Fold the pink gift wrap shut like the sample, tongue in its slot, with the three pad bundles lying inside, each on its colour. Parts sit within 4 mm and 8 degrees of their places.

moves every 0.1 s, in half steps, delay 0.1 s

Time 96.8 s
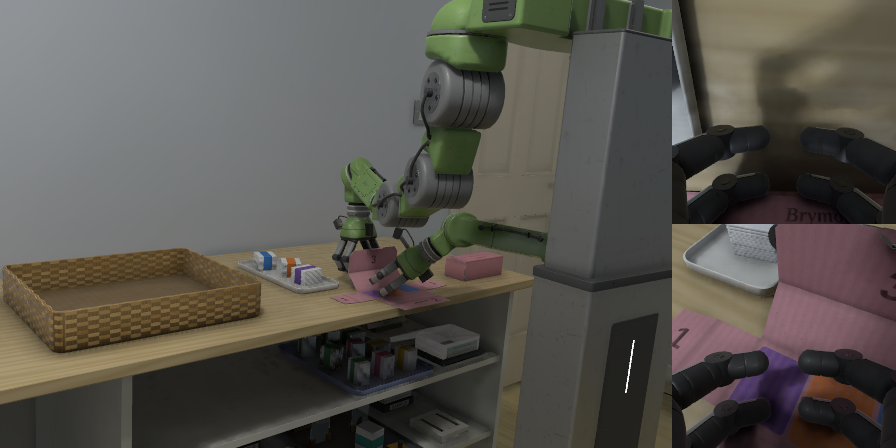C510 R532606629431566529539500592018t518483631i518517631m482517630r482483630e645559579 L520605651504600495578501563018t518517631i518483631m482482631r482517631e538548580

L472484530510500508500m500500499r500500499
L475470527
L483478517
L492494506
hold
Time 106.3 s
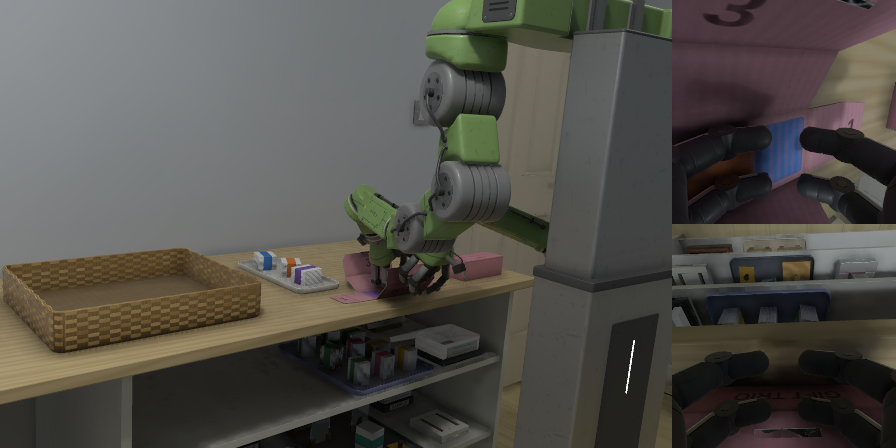C510 R556605617475592530422500438018t518483631i518517631m482518632r482482632e645561581 L549606644545581537564442551017t518517631i518484631m482484631r482517630e545553549

R518516479m500502501r500499501
R520504475502500501500m500501500r500500499
R520484473m500499499
R520470475 Li500490503
R512478485m500498499
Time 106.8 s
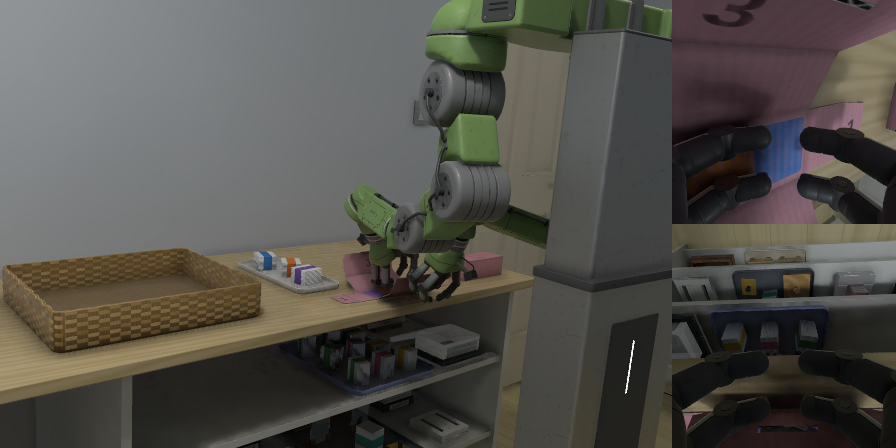C510 R562603610475592531422500438018t518483631i518517631m482518632r482482631e652559581 L549606644545581537564442551018t518517631i518484631m482484631r482517630e545553549

Rm500499499 Li500490503
hold
hold
Lm500489504
Li500489503
R494502504
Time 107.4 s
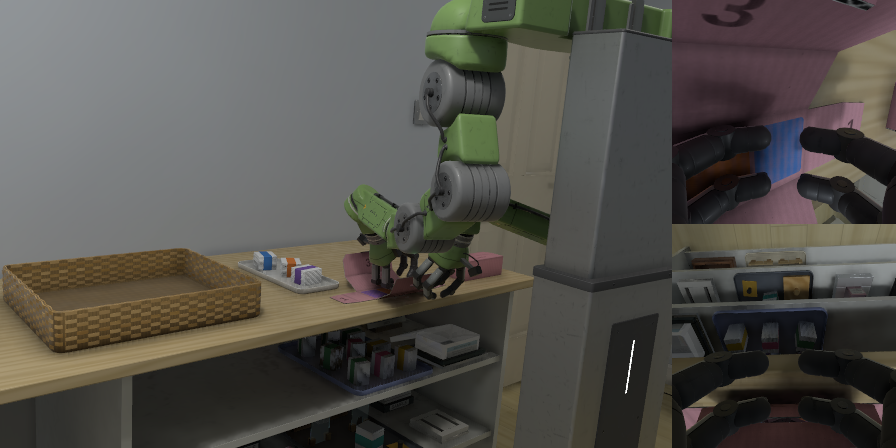C510 R562602610475592531422500438018t518483631i518517631m482517631r482482631e653559582 L549606644545581537564442551018t518517631i518483631m482484631r482517630e545553549

hold
hold
hold
R503498503496500499500t500495500i500504500m500504500r500496500 L502516494t500496500i500500501m500500501r500496500
R510490508494500500500t500490500i500510500m500510500r500490500 L502504494t500495498i500506497m500506497r500493497
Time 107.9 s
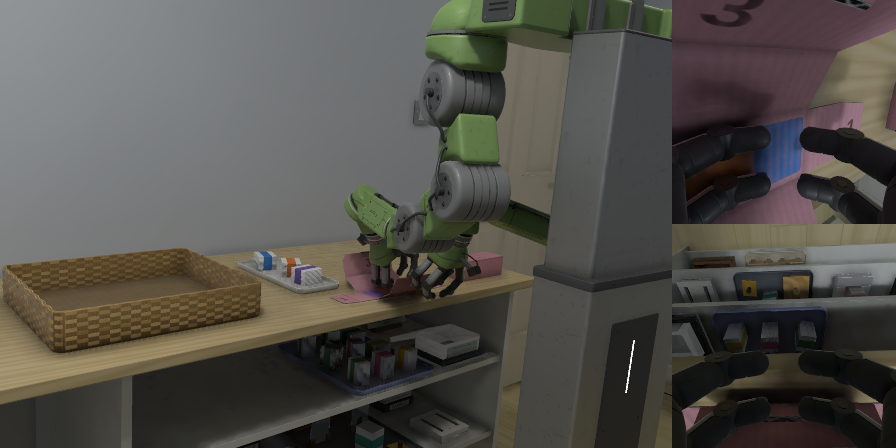C510 R562602610476592530422500438020t518482631i518518631m482518631r482482631e652559581 L549605644545581536564442551017t518517631i518483631m482483631r482517630e545553549

R521480512490500499500t500485501i500515501m500515501r500485501 L502488494t500488493i500518489m500518489r500483490
R531470513486498497500e506494483 L503468497t500483489i500526482m500526482r500475483
R541462517484498496500e499496478 L501452498503500497500t500487492i500520487m500520487r500481488
R543462522483500494500e494486476 L499450496503504499500t500506505i500492506m500493506r500507506e498492499
R540466529483500494500 L494440492512518508500
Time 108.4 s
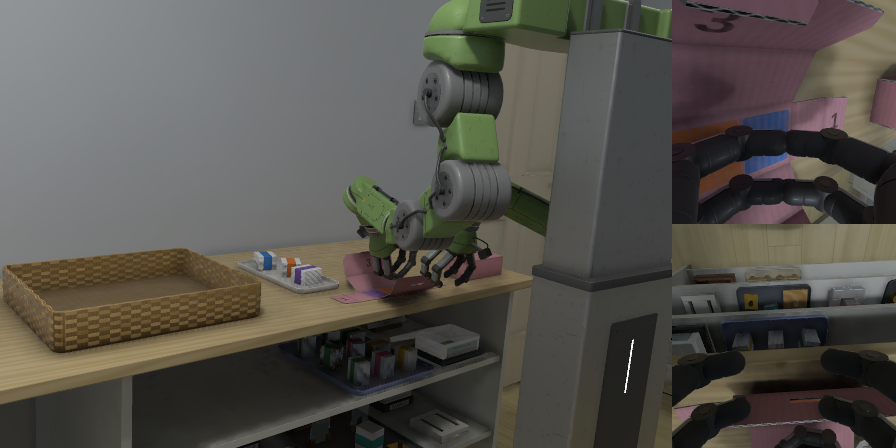C510 R571594615478596517422493437050t518467632i518533632m482532631r482467632e653556576 L549597643547580537563440549000t518507626i518495626m482494626r482506626e545551548

R537474539481498493500 L486434486522536516500i500491505m500492505r500508505
R529484549483498494500 L480450480530554523500m500495502
R520494558485500495500 L475472476536566530500i500498501m500498501r500502501
R510504561487500493500 L473488475539572533500
R506512560490500492500 L473490473542572532500
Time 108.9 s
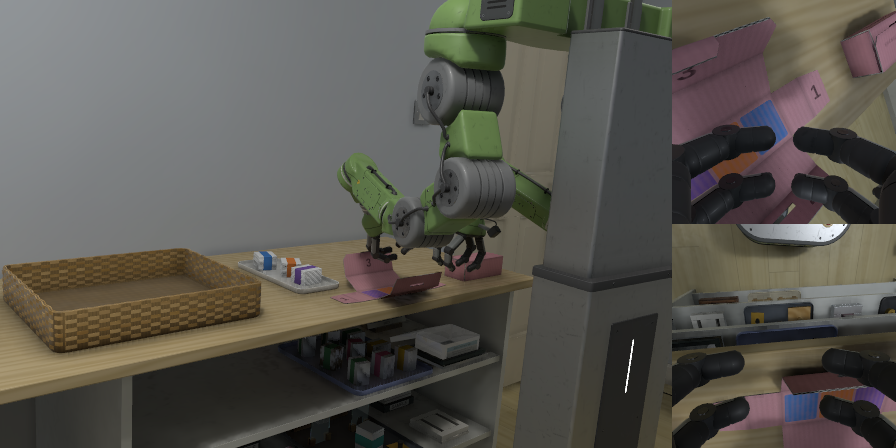C510 R578591628483598502423488438050t518467632i518533632m482533632r482467632e642553576 L543586638547581536587452494011t518513630i518486631m482486631r482513631e544551546

R502516558491500495500 L473492473542572532500
R501516558493500495500 L473494473539572533500
R497516556495500496500 L475502474539572533500
R496518554495500496500 L476516477538568531500
R492522546498500495500 L485548484527546520500
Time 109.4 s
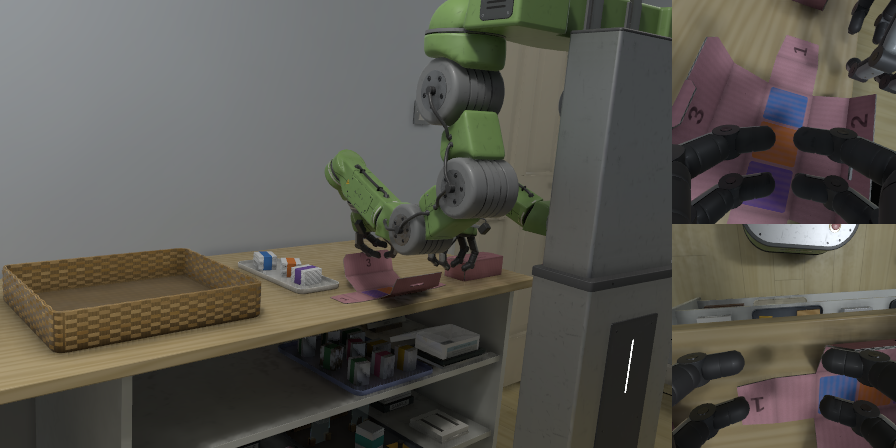C510 R577596644487599494422486439050t518467632i518533632m482533632r482467632e631553588 L536586632547581536569492428011t518513630i518486631m482486631r482514631e543554544

R489524543499500496500 L493574491513522511500
R486526538499500496500 L498580495
R486526533 L501568498
R485526529503500499500 L501552498
R484526526503500497500 L501534498
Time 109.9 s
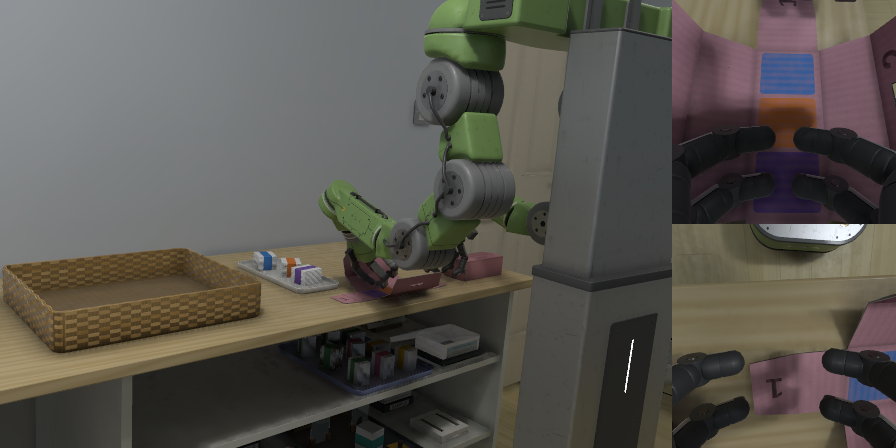C510 R574603654491599493422488439050t518467632i518533632m482533632r482467632e624555597 L535605631547581536562499421011t518513630i518486631m482486631r482514631e544560542

R484526522503500497500 L501526496
R485522518 L501522496
R490516511503500499500 L501524496
R494510506 L502528494r500499501
R494506504 L502528494
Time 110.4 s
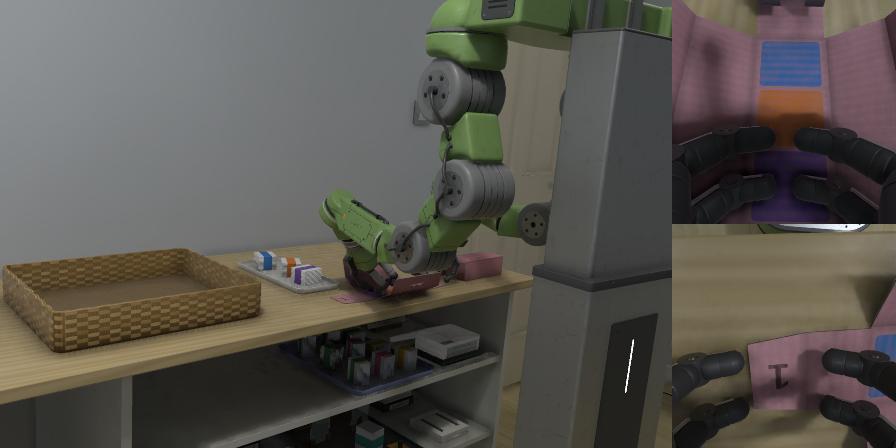C510 R571608658493600494422491438050t518467632i518533632m482533632r482467632e621556601 L535607631545581537562501422011t518513630i518486631m482487629r482514629e544561542

L502528494r500499503
R497500501 Lm500499503
Lr500498504
hold
Lm500498504r500498505
hold
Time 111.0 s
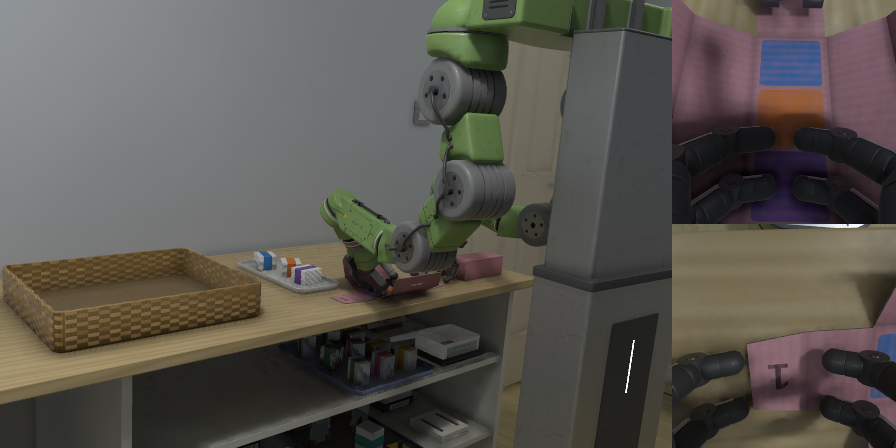C510 R570608659493600494422491438050t518467632i518533632m482533632r482467632e621556601 L535607631545582536562501422011t518513630i518486631m482487629r482514629e544561542

R497498501 Lm500498504r500498505
Lm500498504r500498505
hold
Lm500498504r500498505
R497502503 Lm500498504
R495504502
R495508502500498500500 Lm500498504
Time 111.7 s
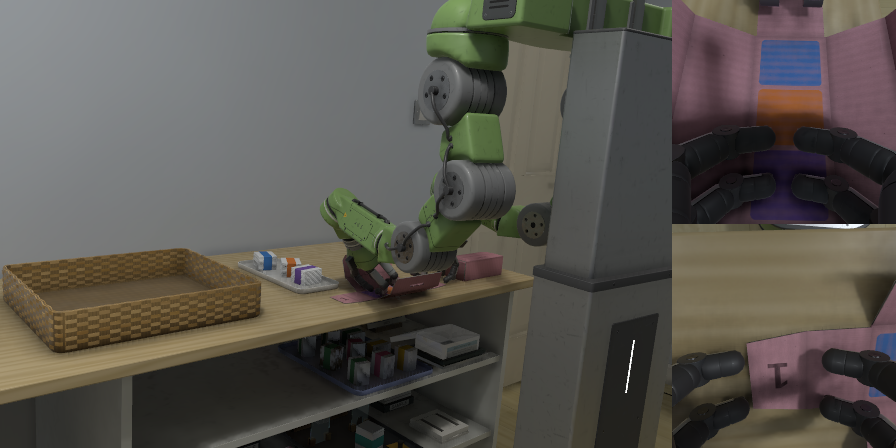C510 R570608659493600494422491438050t518467632i518533632m482533632r482467632e620556602 L535607631545582536562501422011t518513630i518486631m482487630r482513630e544561542

R495510502
R495510502501498498500 Lr500499505
R496508501 Lm500497504
R493506495
R489506494
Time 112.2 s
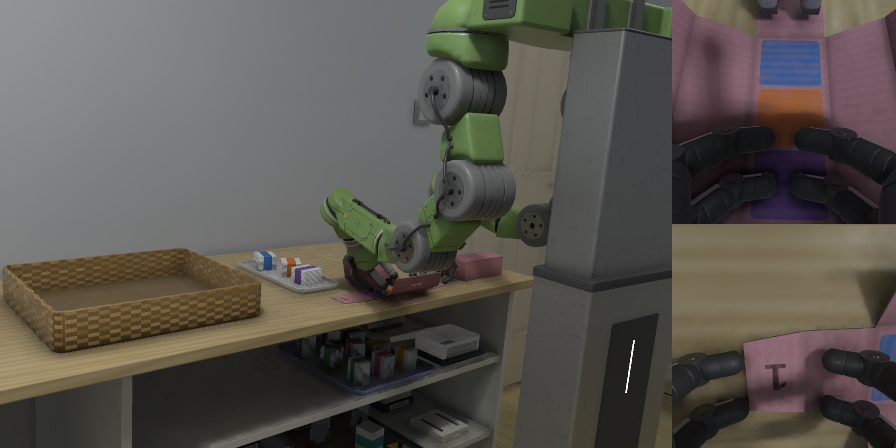C510 R569610658494600495423492437050t518467632i518533632m482533632r482467631e620557601 L535607631545582536562501422011t518513630i518486631m482487630r482513630e544561542

R487506493r500500501
R487506493 Lr500499505
R489506494
R491504495t500504500r500503501
R491498495t500506499r500505500 Lm500497504
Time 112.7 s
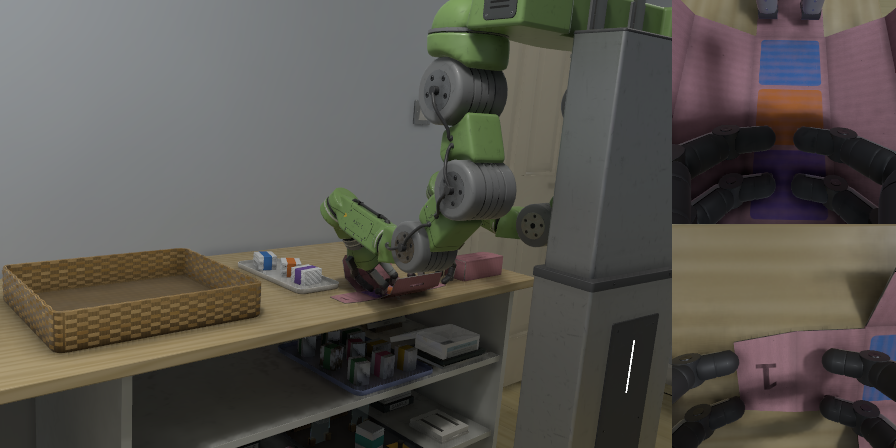C510 R568609657494600496423493437054t518463633i518533632m482533632r482463633e620556601 L535607631545582536562501422011t518513630i518486631m482487630r482513630e544561542

R491494495t500507499
R489488496t500508498r500507499 Lr500500505
R487484493t500509498
R484484490t500510497r500509498
R483484489t500510497
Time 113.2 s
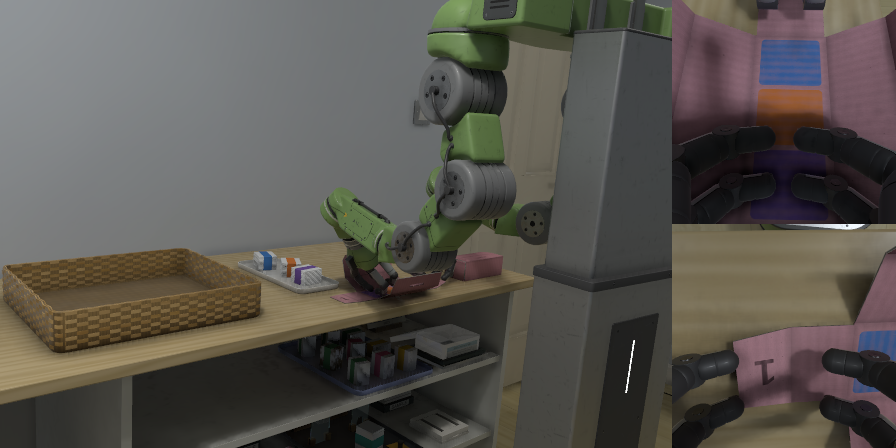C510 R568605657494600496423493437054t518463634i518533632m482533632r482463633e619555601 L535607631544582536562501422011t518513630i518486631m482487630r482513630e544561542

R479486486t500511496r500510497
R476488485497500503500
R474494482t500510497r500509498 Lm500496504
R474500482494500504500
R476504483492500506500t500504501 Lr500501505
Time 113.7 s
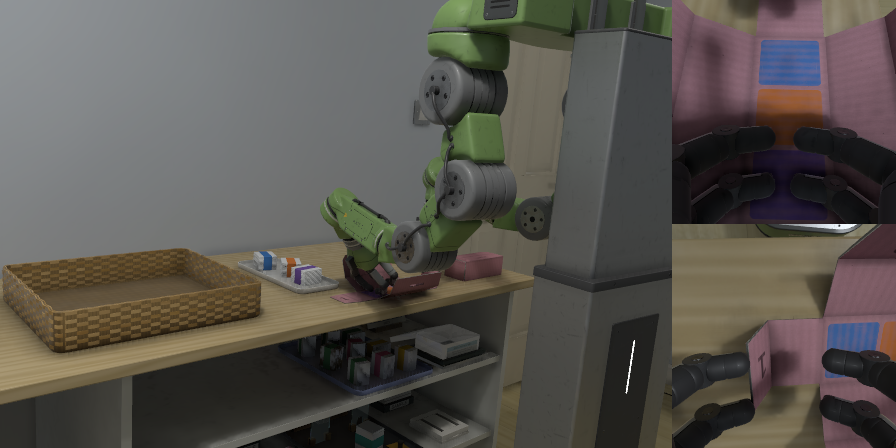C510 R563600653492600495423491437043t518474629i518533632m482533632r482474629e618553601 L535607631545582537562501422011t518513630i518486631m482487630r482513630e544561542

R479506486492500506500t500500502r500498503
R481506487494500506500t500497503r500495504
R481508487494500506500t500495503r500493504 Lr500502505
R483512489494500506500t500495503r500492504
R484516490494500506500t500494502r500491503
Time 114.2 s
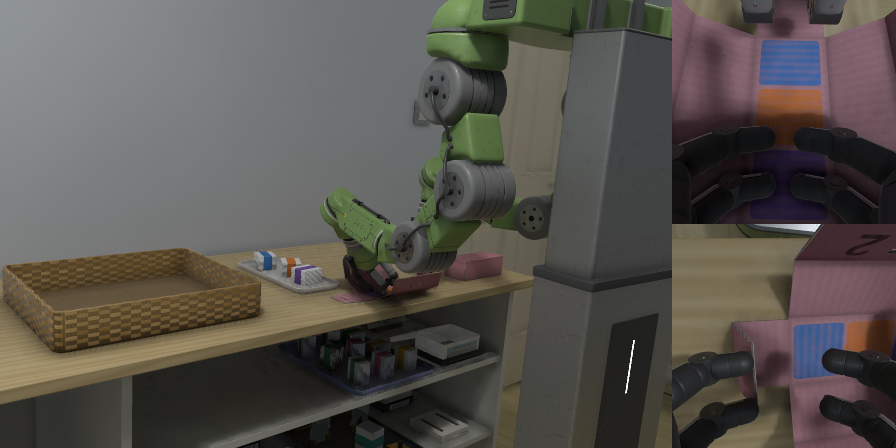C510 R558600649487599490423484438045t518471632i518533632m482533632r482474631e618552601 L535607631545582537562501422011t518513630i518486631m482487630r482513630e544561542

R486518491494500506500r500490504 Lr500502506
R487514495t500497500r500497500 Lm500496505
Rr500500499
R499498502r500502498
R502486505503500499500
